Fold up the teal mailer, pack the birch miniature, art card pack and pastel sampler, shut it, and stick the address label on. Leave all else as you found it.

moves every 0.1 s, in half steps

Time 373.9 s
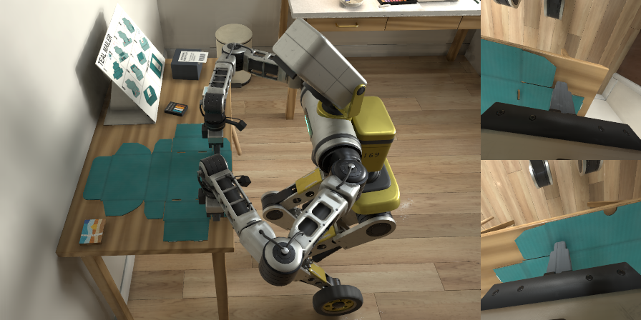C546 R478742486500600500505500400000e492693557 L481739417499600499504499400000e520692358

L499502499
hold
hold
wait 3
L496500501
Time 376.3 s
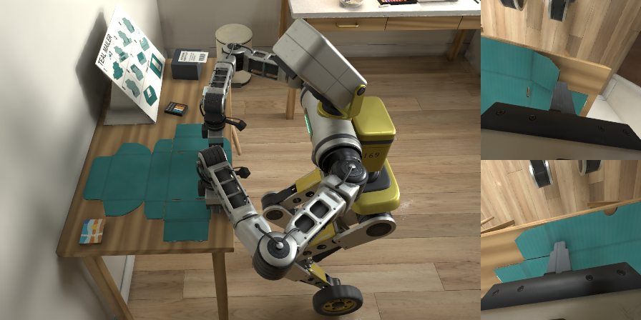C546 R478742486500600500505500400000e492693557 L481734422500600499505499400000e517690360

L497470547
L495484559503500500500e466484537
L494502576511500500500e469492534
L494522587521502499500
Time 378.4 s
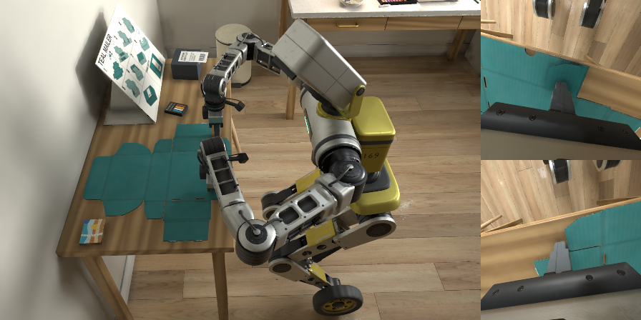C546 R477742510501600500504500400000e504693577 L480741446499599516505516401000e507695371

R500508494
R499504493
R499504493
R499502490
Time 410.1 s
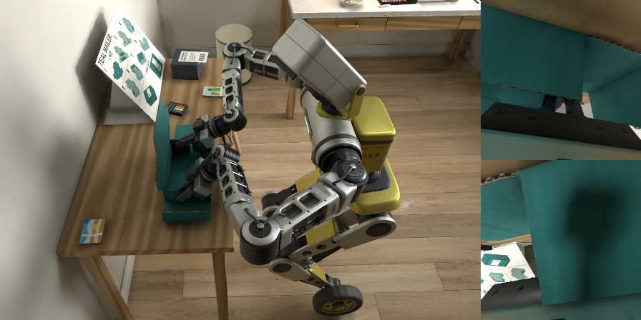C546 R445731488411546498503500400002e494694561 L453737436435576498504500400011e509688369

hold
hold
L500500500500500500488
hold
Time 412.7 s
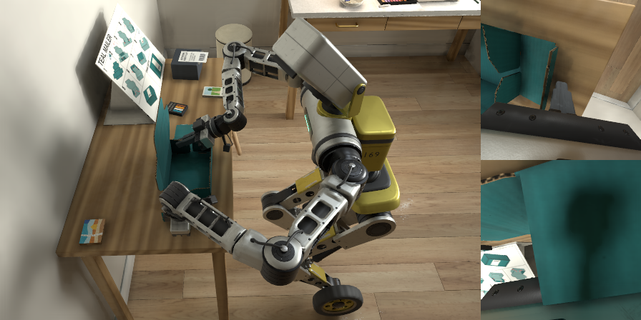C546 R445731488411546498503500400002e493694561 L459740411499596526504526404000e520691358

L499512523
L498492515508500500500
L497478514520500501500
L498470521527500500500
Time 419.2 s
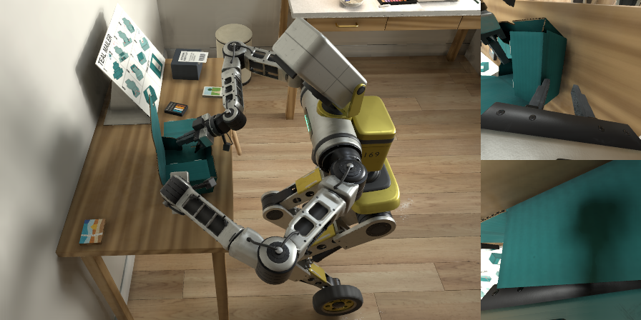C546 R445731490413548502498500400003e493693561 L457731432495582557507557418042e518694359

L502510455485500498500
L501496463487498498500
L501480480490498498500
L498472504493500498500
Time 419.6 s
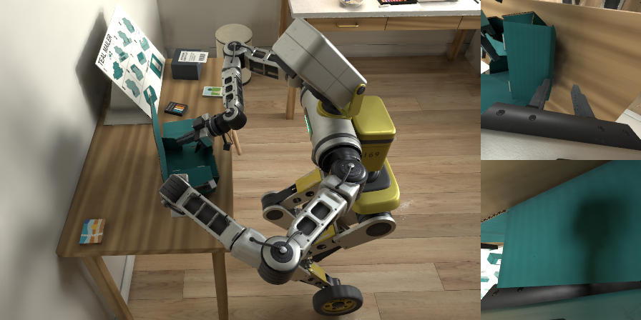C546 R445731490413548501500500400002e494693561 L457728426495586550508550414042e519692358

L496478522496500498510
L496488537
L496498539
L496502525
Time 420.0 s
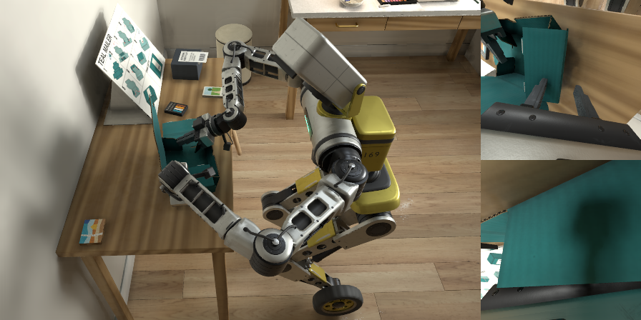C546 R445731490413548501500500400002e494693561 L457726432496587549508549413052e515690362

hold
hold
hold
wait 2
L500502497
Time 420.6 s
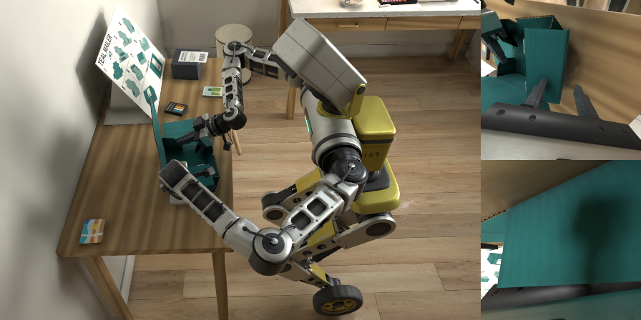C546 R445731490413548501500500400002e494693561 L456726433496587549508549413052e514690363

hold
hold
hold
L511484506486496497500
L521464511472492496500
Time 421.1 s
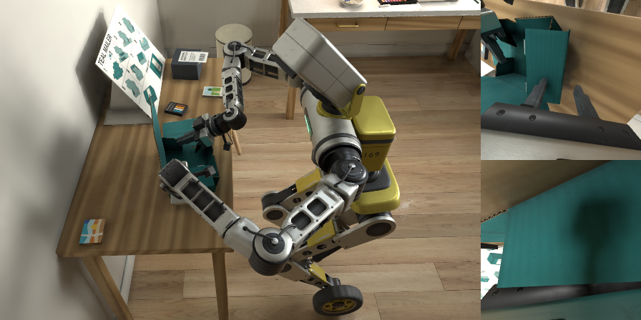C546 R445731490413548501500501400002e494693561 L457726433496588548509548413052e514688363

L522454515466492496500e479442530
L522458518465492494500e474438543
L522462524466492493500
L520470528466492493500
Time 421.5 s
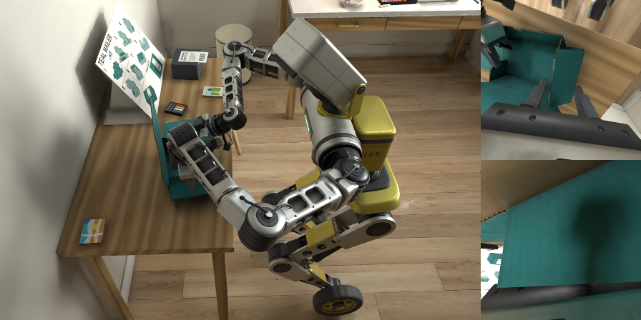C546 R445731490413548501500501400002e494693561 L462716437497597524516524404052e509676372

L516480535465492494500
L513494540468492494460
L507510537480494496460
L500524527494498500465
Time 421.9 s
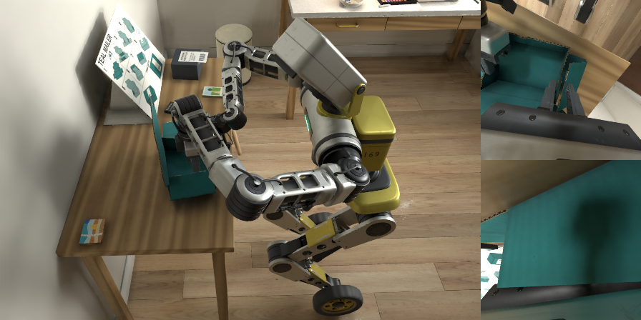C546 R445731490413548501500501400002e494693561 L466714445501600499523499403011e503670385

L498536513
L499542501
L502538490
L502528482
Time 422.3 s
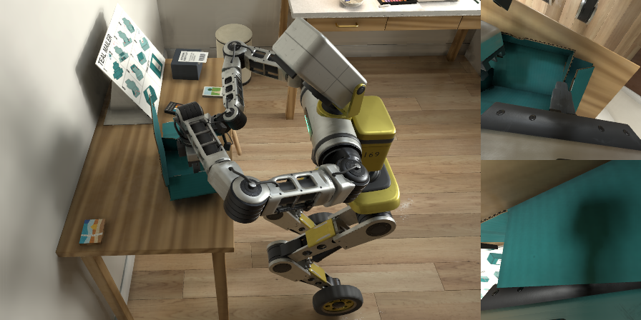C546 R445731490413548501500500400002e494693561 L466721446501600499523499403000e502673385

L502516487
hold
hold
L499500499
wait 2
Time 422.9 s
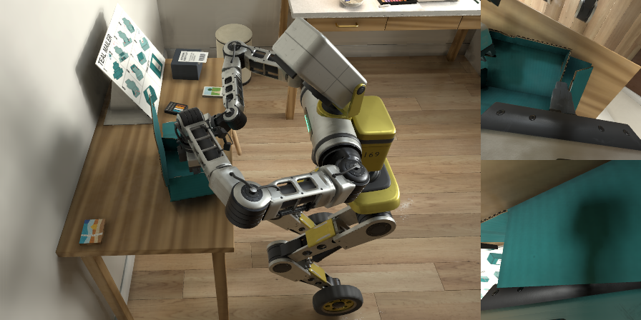C546 R445731490413548500500501400002e494693561 L466723444501600500523500403000e502674383

hold
hold
L499498501
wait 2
L499502499
L499506499
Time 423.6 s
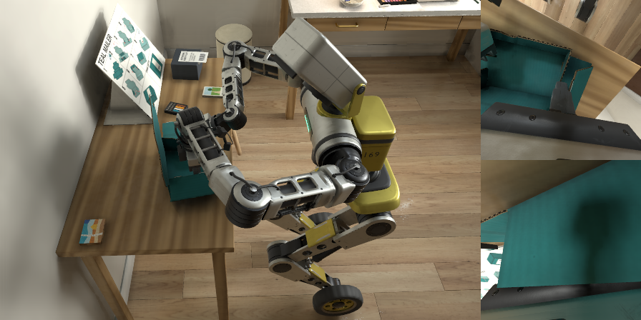C546 R445731490413548500500500400002e494693561 L466723444500600500523500403000e502674383

L496512498500498500500
L494514497500496500500
L496512498
R497512500502500493500 L497508500
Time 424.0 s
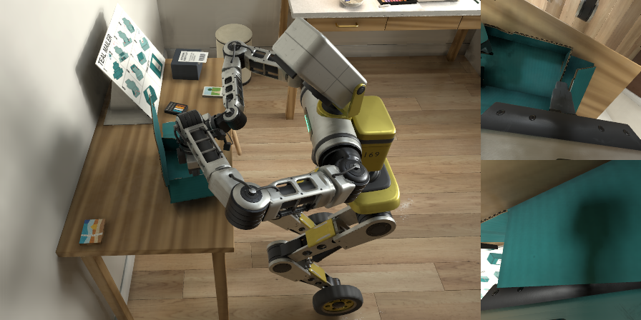C546 R445731490413548500500501400002e494693561 L465725444500600500524499403000e502675383

R497512500501500477500 L500506500
R499512499501500472500 L497506500
L490508498
L485512498
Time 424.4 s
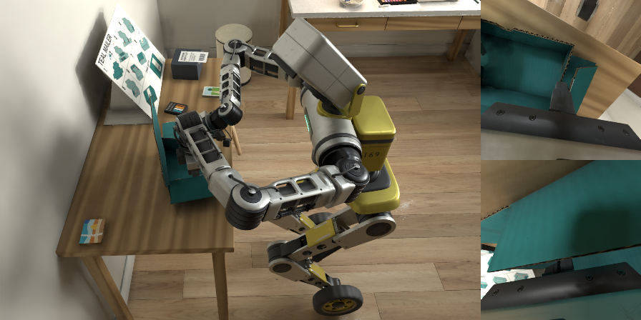C546 R445732489419558501500501400002e494691561 L465726444500600500524500403000e502676383

L483514496
L486516497
L486516497e499502501
L489518497e500502500
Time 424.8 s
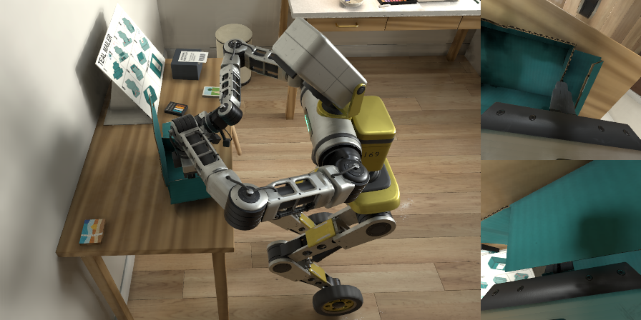C546 R445731489419559501499501400002e494691561 L462729443500600500524500403000e501677384

L493518498
L499516499
L500514500
hold
hold
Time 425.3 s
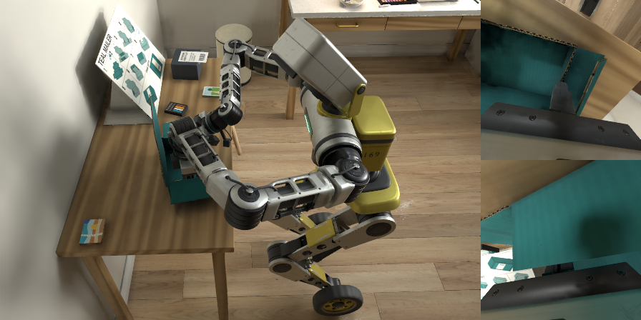C546 R445732490419558501499501400002e494692561 L461730443500600500524500403000e501677384

hold
R497508500500500494534
R493508501502498496500
R480506502501486499500
R465502503499474501500e521496538
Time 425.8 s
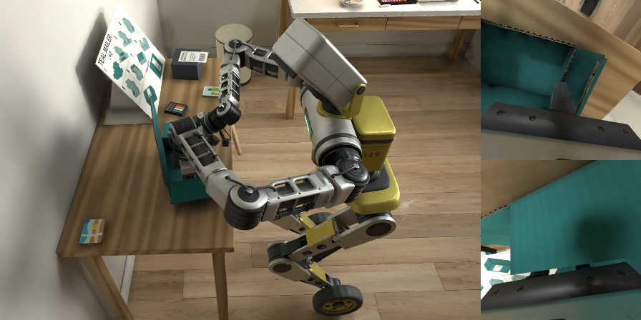C546 R444732489420559497504501400036e495692563 L461730443500600500524500403000e501677384

R457502504498468504500e527498544
R462500503498470507500e524502538
R481502503497482514500e517508525
R500504503495494518500e512518516 Le499506501
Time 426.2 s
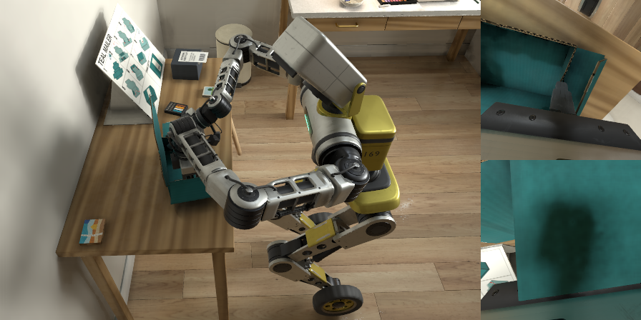C546 R437733490418554481523500403036e499692570 L461730443500600500524500403000e501677384

R506504500497498514500
R503508500498500504464
L500514497
hold
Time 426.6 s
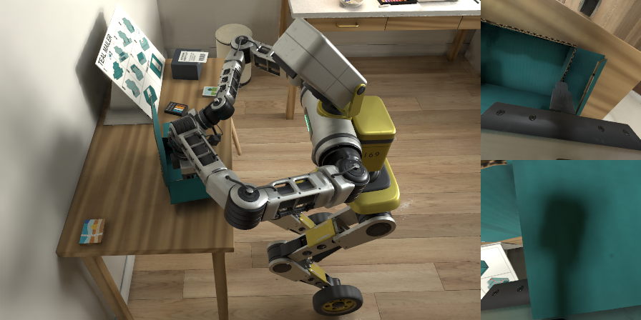C546 R437732491415549480524501403005e500694572 L461730443500600500524500403000e501677384

hold
hold
R504512496500498503500
R504514496498498504500
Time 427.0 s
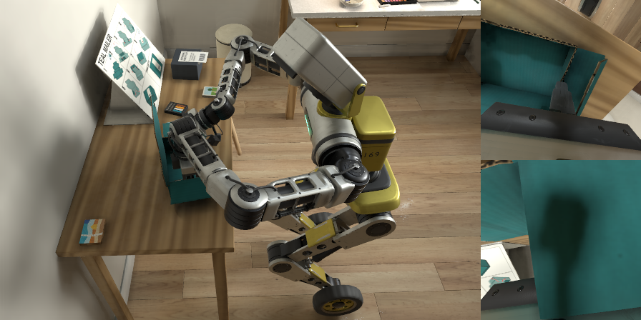C546 R437732491415549480523501403002e500694572 L461730443500600500524500403000e501677384

R504518496500498506500
R507522496
R507522496500498506500
hold
hold
